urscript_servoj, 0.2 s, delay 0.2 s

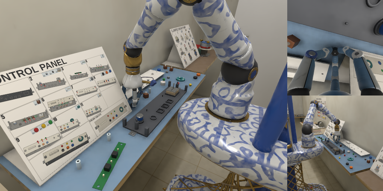R joints -61 42 -59 121 51 47 -104, 436 93 21, 0 0 -100, 27 96 0, 17, tips 0 -17 147, 14 8 147, -14 8 148. Torso joints 527. Base. Camera 57 663 433, 43 -76 -48, -86 -51 3
servoj([-1.0658, 0.7294, -1.0234, 2.1079, 0.8826, 0.8239, -1.8118])
rq_move(225)
set_thumb([0.000, -0.017, 0.147])
set_index([0.014, 0.008, 0.147])
set_middle([-0.014, 0.008, 0.148])
set_torso([0.527])
set_base([0.000, 0.000, 0.0000])

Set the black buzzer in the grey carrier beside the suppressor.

servoj([-1.0652, 0.7300, -1.0224, 2.1077, 0.8832, 0.8236, -1.8121])
rq_move(255)
set_thumb([0.000, -0.006, 0.142])
set_index([0.000, 0.000, 0.139])
set_middle([0.000, 0.000, 0.140])
